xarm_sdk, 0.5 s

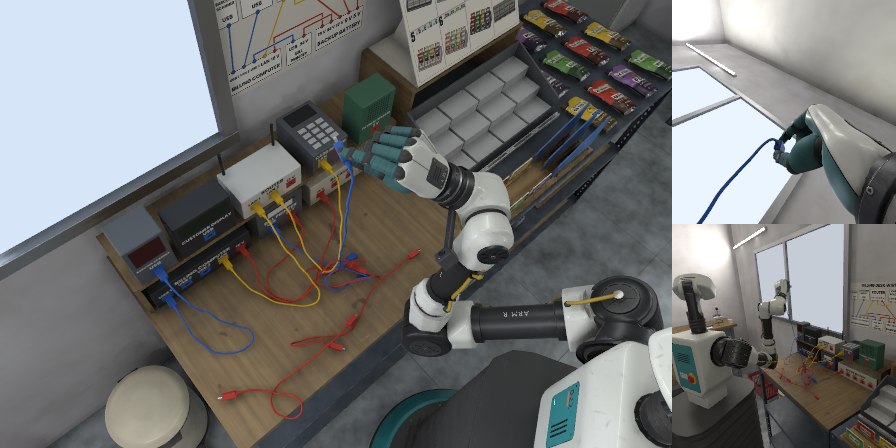R 506 -157 1428, 100 0 -6, 5 40 91, 3, tips 15 34 124, 16 59 126, 7 45 63, -10 43 56, -22 42 51. Base. Camera 398 256 1967, 14 -49 -86, -94 -35 5
arm.set_servo_cartesian([506.0, -157.2, 1427.8, 93.5, 23.6, 91.4])
arm.set_gripper_position(31)
arm.move_thumb(14.8, 33.6, 124.2)
arm.move_index(15.5, 59.2, 125.5)
arm.move_middle(6.5, 45.0, 62.7)
arm.move_ring(-10.3, 43.2, 55.9)
arm.move_little(-22.1, 42.1, 50.9)
base.move(0.0, 0.0, 0.0)

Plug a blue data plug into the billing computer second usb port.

arm.set_servo_cartesian([501.1, -140.4, 1431.1, 92.9, 23.9, 95.2])
arm.set_gripper_position(0)
arm.move_thumb(18.6, 46.8, 120.1)
arm.move_index(17.6, 46.4, 121.7)
arm.move_ring(-10.8, 43.6, 55.3)
arm.move_little(-21.4, 41.3, 51.3)
